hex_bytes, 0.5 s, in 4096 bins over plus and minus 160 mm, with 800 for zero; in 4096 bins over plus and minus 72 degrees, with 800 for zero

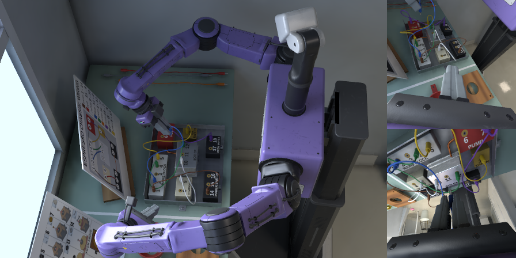R -141 1433 972, 52 84 -16, 29 -1 96, 10. L -165 1387 648, 46 57 68, 83 0 -56, 0. Base. Camera 1624, -3 83 56, 100 3 0

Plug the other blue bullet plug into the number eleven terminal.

924777AC07907D475EFF7800800800800800800FEA800800800
